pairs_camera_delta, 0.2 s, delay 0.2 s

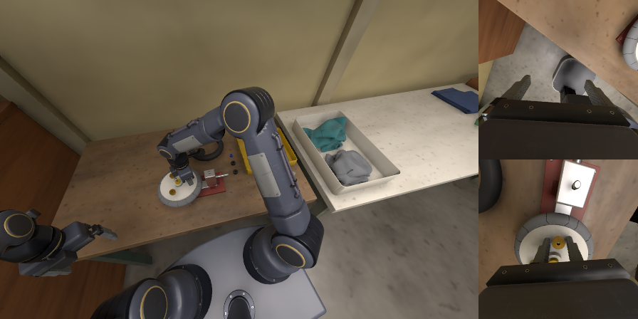R -222 88 705, 0 60 80, 52 68 -51, 33. L -419 261 449, 0 59 81, 73 -55 41, 110. Base. Camera 1508, 0 -59 -80

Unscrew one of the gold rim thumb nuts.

R: position x=+1 y=+0 z=+0 rotation rx=-0.1 ry=-2.7 rz=-3.4 grip=-33 | L: position x=+0 y=+0 z=+0 | base forward=+0 left=+0 turn_left=+0.0
